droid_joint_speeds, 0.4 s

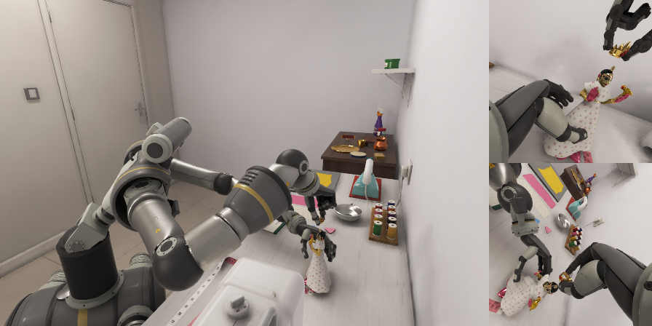R joints 148 83 -73 105 91 -73 -14, 713 -414 197, 15 -21 -97, 85 53 2, 8, tips 13 24 104, 13 51 105, 5 37 60, -8 34 53, -18 33 48. L joints 122 -17 -83 52 -75 14 -146, 718 -406 75, -40 -85 -35, -88 46 -11, 52, tips 13 -7 104, 18 -71 105, 3 -72 105, -10 -72 102, -23 -74 92. Torso joints 23. Camera 339 -943 567, 29 90 -32, 95 -31 -3

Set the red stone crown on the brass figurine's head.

[-0.02, -0.01, 0.02, -0.14, 0.22, -0.02, -0.04, 0.95, 0.000, 0.000, 0.000, 0.000, 0.000, 0.000, 0.000, 0.000, 0.000, 0.000, 0.000, 0.000, 0.000, 0.000, 0.000, -0.03, -0.11, 0.03, -0.11, 0.00, -0.01, -0.04, 0.36, 0.000, 0.000, 0.000, 0.000, 0.003, 0.000, 0.000, 0.003, 0.000, 0.000, 0.004, 0.000, 0.000, 0.000, 0.000, 0.000]
